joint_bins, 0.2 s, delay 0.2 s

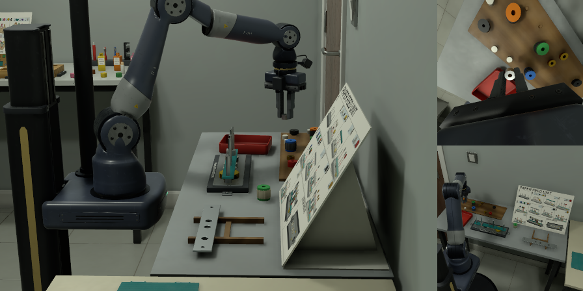R joints -20 31 71 0 77 143, 516 169 99, 1 0 -100, 84 -54 1, 21. Torso joints 340. Base. Camera 464 -1880 570, -7 96 -27, 100 6 -2

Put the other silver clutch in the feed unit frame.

150 106 149 128 130 81 0 128 128 128 128
